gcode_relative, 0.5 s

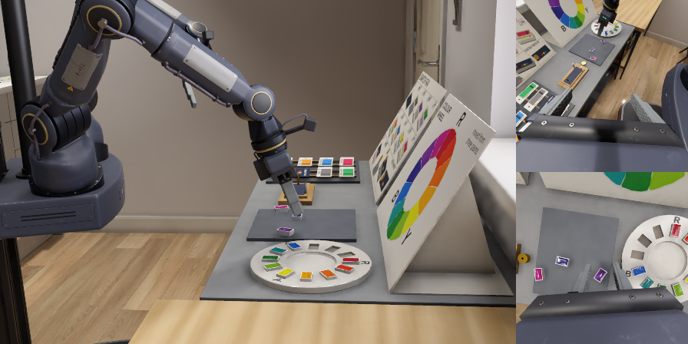R 522 -390 71, 33 -3 -94, -8 -100 0, 39. L 430 49 233, 13 -72 -68, -99 -13 -5, 110. Camera 234 -1562 453, 18 95 -25, 98 -19 -4

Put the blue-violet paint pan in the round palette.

T1 G91 G1 X24.1 Y81.9 Z-14.9 A0.4 B-0.1 C-14.9 S38.9
T2 G91 G1 X0.0 Y-0.1 Z0.0
